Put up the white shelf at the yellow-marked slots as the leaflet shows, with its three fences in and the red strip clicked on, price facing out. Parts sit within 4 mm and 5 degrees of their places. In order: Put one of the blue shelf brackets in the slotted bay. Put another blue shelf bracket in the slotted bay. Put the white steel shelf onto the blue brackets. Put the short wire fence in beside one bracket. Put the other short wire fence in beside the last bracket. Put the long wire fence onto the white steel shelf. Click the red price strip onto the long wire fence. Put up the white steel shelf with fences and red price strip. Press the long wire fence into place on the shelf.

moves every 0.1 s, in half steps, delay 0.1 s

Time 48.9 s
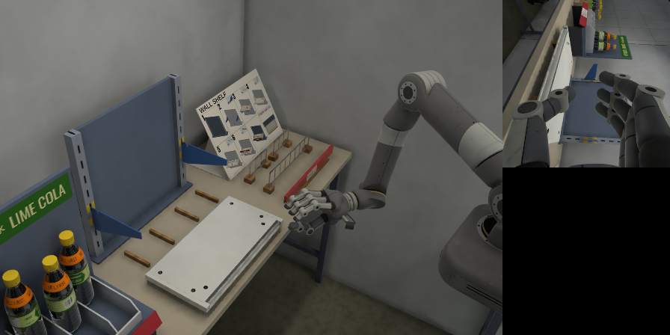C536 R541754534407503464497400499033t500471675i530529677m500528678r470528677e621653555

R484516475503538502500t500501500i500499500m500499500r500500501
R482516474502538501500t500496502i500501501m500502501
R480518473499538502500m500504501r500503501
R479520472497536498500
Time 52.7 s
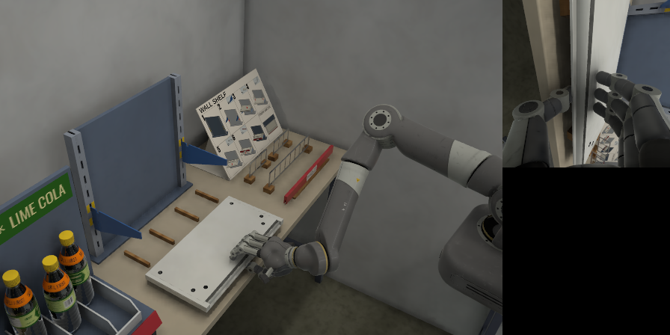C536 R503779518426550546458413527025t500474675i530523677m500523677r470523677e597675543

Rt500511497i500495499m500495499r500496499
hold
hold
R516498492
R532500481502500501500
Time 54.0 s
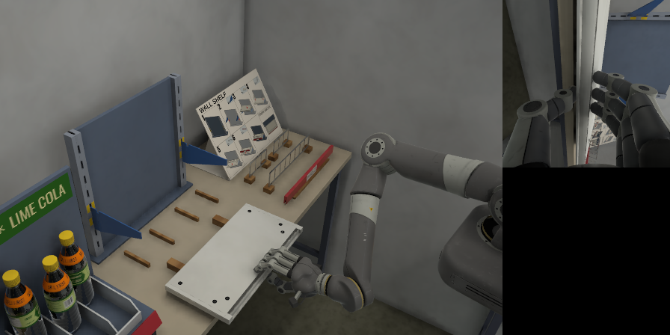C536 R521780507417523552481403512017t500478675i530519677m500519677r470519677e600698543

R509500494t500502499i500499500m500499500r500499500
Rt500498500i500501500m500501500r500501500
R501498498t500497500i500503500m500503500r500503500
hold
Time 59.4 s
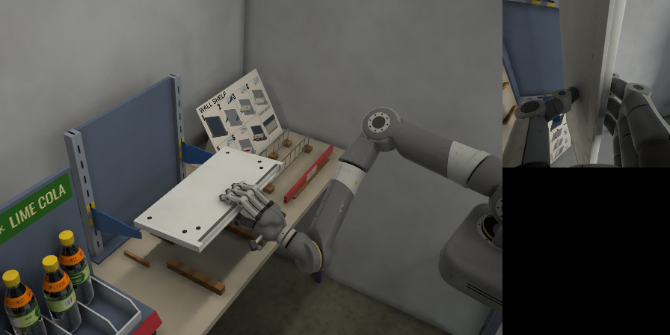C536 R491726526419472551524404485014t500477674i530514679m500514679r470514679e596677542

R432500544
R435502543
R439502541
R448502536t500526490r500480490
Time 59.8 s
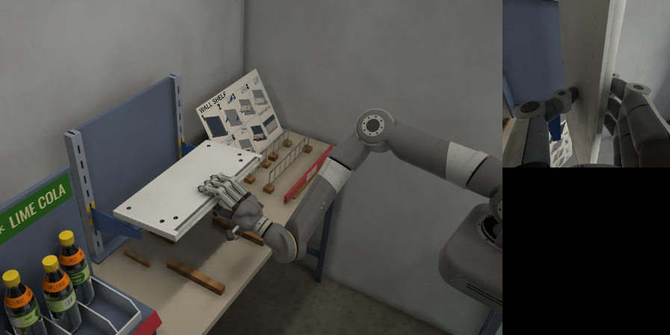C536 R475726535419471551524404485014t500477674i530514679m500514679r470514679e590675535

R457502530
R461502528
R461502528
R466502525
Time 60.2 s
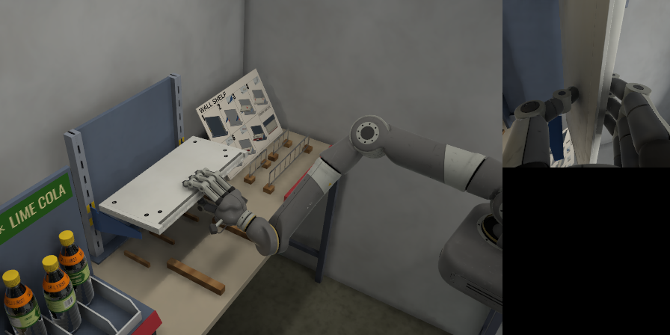C536 R464728542419471551524404485014t500477674i530514679m500514679r470514679e586677530

R473500520
R486496512
hold
R503496502
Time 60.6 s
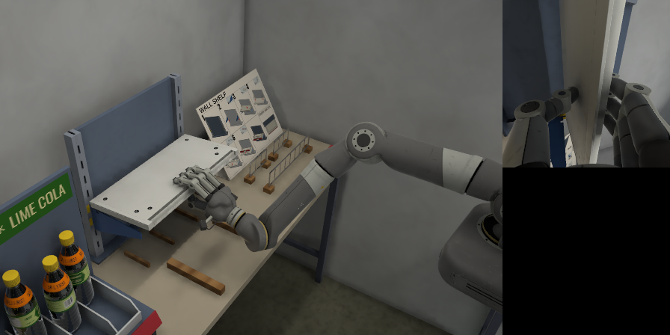C536 R458729546419472551524404485014t500477674i530514679m500514679r470514679e583679527

hold
R502494501504500505500
hold
R499498502504500505500
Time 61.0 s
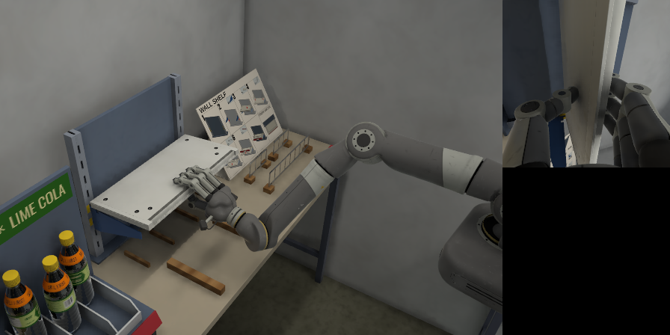C536 R458729546419472551524404485014t500477674i530514679m500514679r470514679e583679527

R494504505505500506500
R491510506506500509500
R494512505506500509500
R499514502t500525491i500479490m500479490r500479490
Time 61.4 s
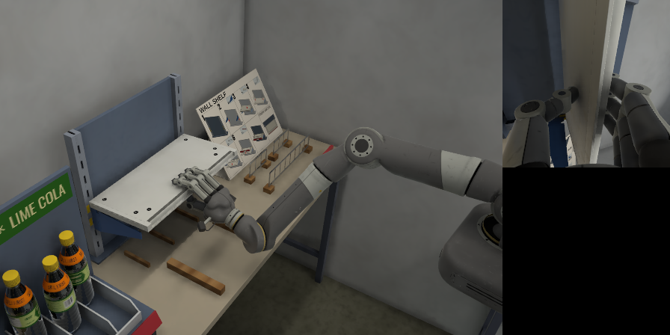C536 R457731547420469551526405483014t500477674i530514679m500514679r470514679e582683525

R502514501504500505500
R503514500504500505500
R501514498504500505500
R501514498504500508500
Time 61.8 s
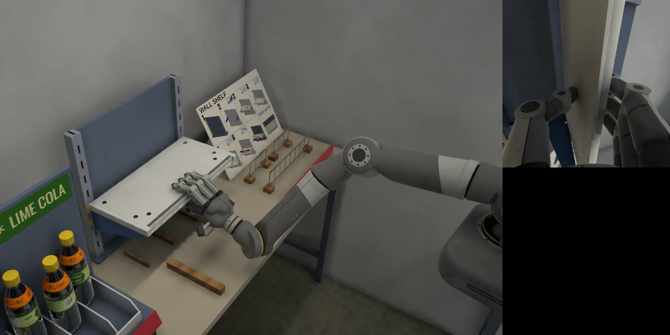C536 R456735548420467550528406482014t500477674i530514679m500514679r470514679e581689524

R500514500506500509500
R502512501507500510500
R502510501506500509500
R503506500505500506500
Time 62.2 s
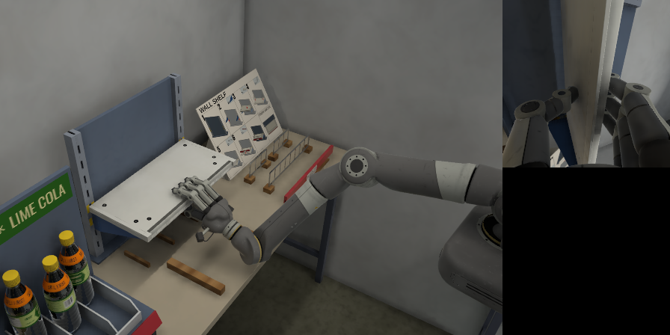C536 R456739547421463549532407480014t500476674i530514679m500514678r470514679e581696521

hold
R500500500502500504500
hold
hold
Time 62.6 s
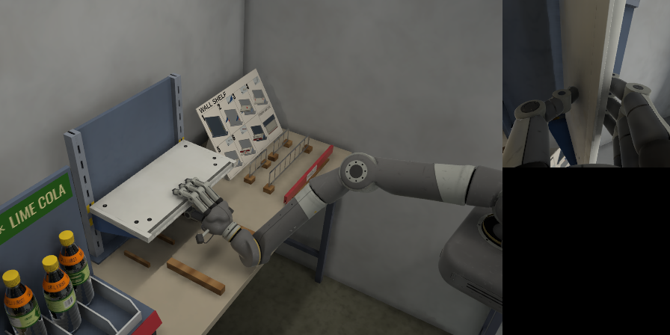C536 R456740547422461549533408479014t500477674i530514679m500514679r470514679e581698520

R500496500
hold
hold
hold
R500500500500500500500t500515496i500487494m500487494r500487494
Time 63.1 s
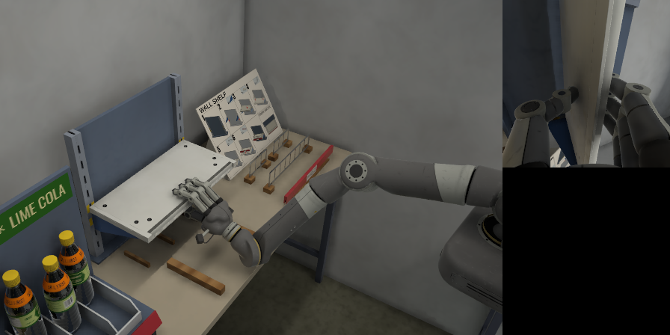C536 R456740547422461549533408479014t500477674i530514679m500514679r470514679e581698520

Rt500503499i500498499m500498499r500498499
Rt500499500i500501500m500501500r500501500
R500500500t500497500i500502500m500502500r500502500
Rt500496500i500503499m500503499r500503499
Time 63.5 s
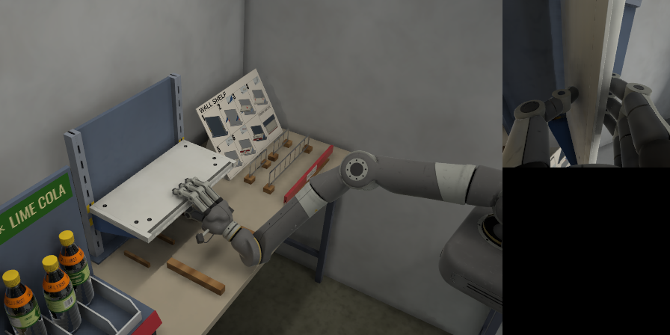C536 R456740547422462549532407480017t500476674i530516679m500516679r470516679e581697520

Rt500493500i500508499m500508499r500508499
Rt500492501i500511499m500511499r500511499
Rt500493502i500509500m500509500r500509500
Rt500498501i500505500m500505500r500505500
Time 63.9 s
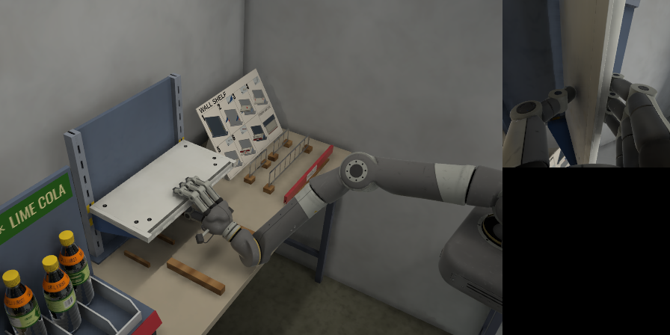C536 R456740547422461549533408479029t500469674i530522678m500522678r470522678e581698520

Rt500502501m500501500
Rt500505500
hold
hold
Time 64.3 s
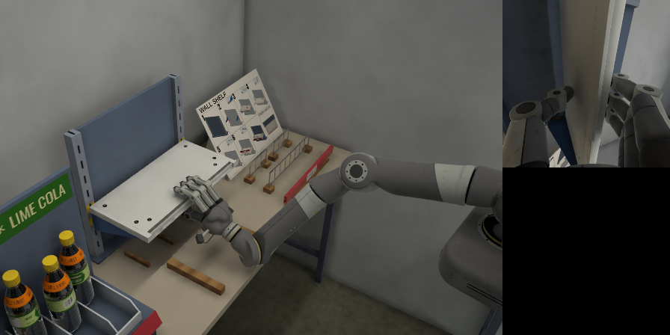C536 R456740547422461549533408479035t500468676i530527678m500527678r470527678e581698520

R518502489t500497500i500504500m500505500r500504500
R541504476498498499500
R563502463498494496500i500504500m500504500r500504500
R577500458496492495500t500504500i500494500m500495500r500495500
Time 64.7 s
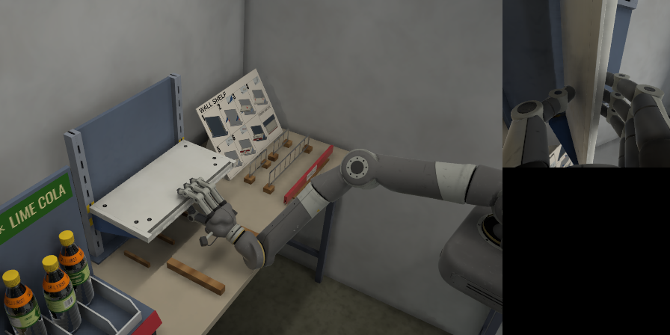C536 R461741545421462549532407480038t500469676i530529678m500530678r470529678e582696523

R582498464493492490500t500504500i500494500m500495500r500495500
R583498480489490482500m500495500r500495500
R577494501487488478500t500504500i500495500m500495500r500495500
R571494516485488474500t500504500
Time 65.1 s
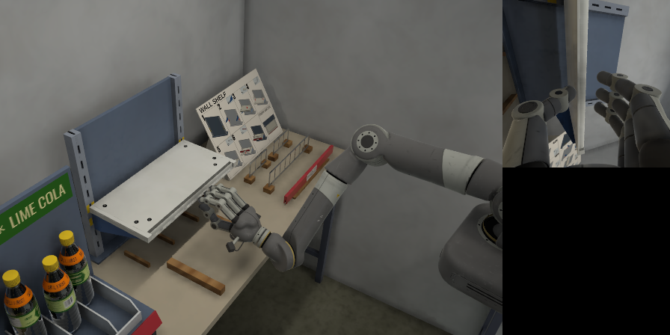C536 R478741537415473545524404487032t500471676i530525678m500526678r470526678e591683536

R566494522486488469500t500504500
R565496524484488468500i500498499
R566496525484488468500t500508497i500495498m500495498r500495498
R569496525484488468500t500502500i500499500m500498500r500498500
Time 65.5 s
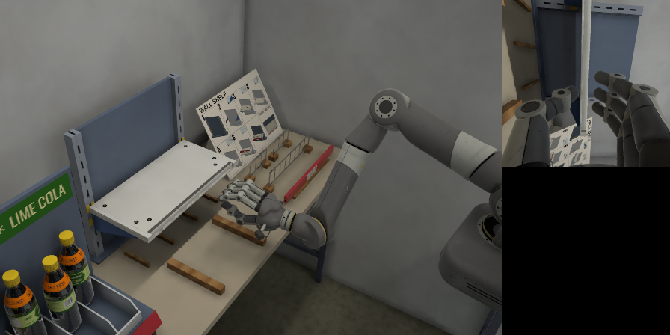C536 R493741541408497539503400500024t500475675i530522678m500523678r470522678e601659543

R571494526485490466500t500506498i500497499m500496499r500496499
R571494526487490468500t500498502i500503501m500502501r500502501
R570496527486490465500
R570500530486490465500
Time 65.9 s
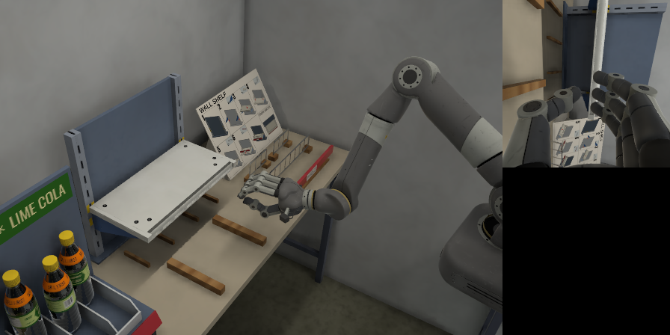C536 R508740546407522530480403510017t500479674i530519677m500519677r470519677e611636541

R570502533486492465500
R569504537488494463500t500499500
R569506542489496462500
R571510546489500462500
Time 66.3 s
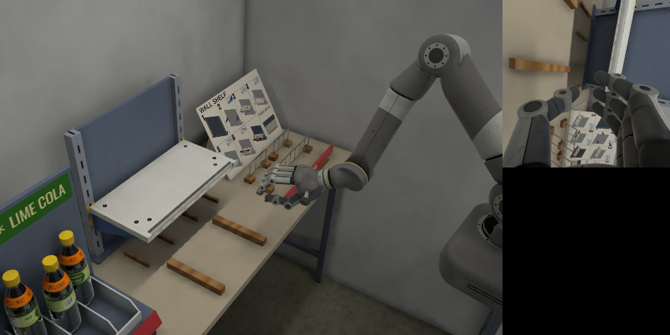C536 R523742553415548521455412516022t500477676i530522678m500522678r470521678e622618535

R569516547491502463500
R569518552491506463500
R569520557492510464500
R573522560491514466500
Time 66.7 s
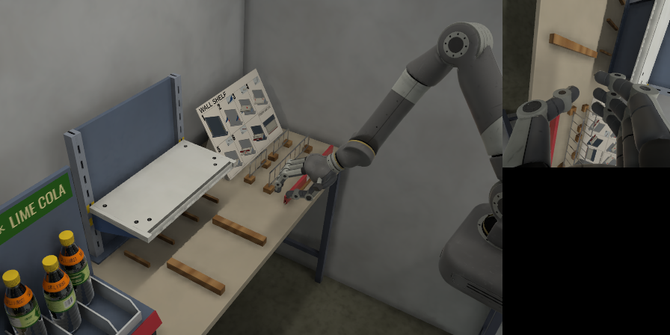C536 R538745563431570518433429523022t500476676i530522678m500522678r470521678e631611533

R574524561492518467500
R576526562491520468500
R575526559490520470500
R573526560489520472500
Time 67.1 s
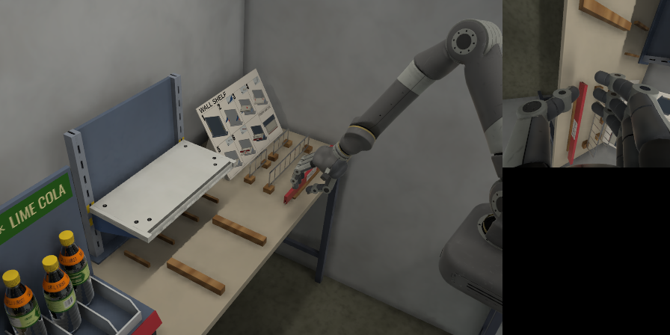C536 R555751576453586520422449536022t500476676i530522678m500522678r470521678e637610535

R563522553486516475500
R553518543487510478500
R537512530490506483500
R523508520494504488500
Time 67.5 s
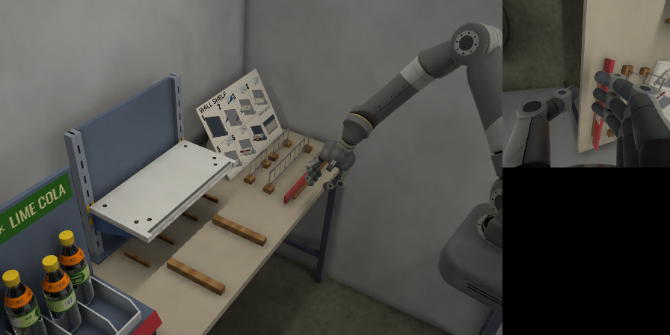C536 R570756588472595516419468549022t500476676i530522678m500522678r470521678e642615541

R508504509
R502500504500500497500
hold
hold
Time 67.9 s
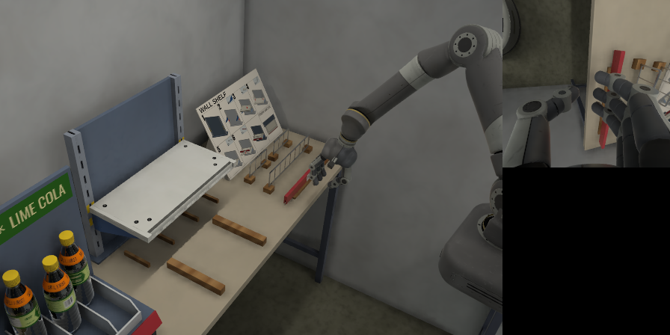C536 R573758590478597514418474551022t500476676i530522678m500522678r470521678e642617543

R498500499
B506500500
B517500500
B529500500
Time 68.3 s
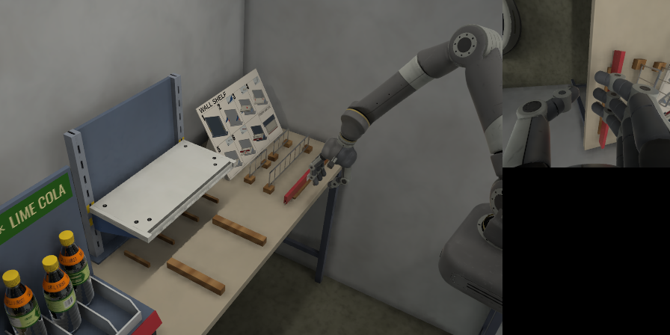C536 R572757591478597514418474551022t500476676i530522678m500522678r470521678e641617544

B539500500
B548500500
B555500500
B561500500
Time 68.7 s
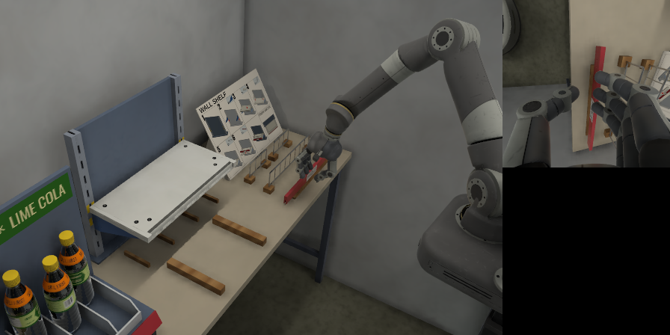C536 R560757601478597514418474551022t500476676i530522678m500522678r470521678e629617554

B564500500
B565500500
B563500500
B560500500
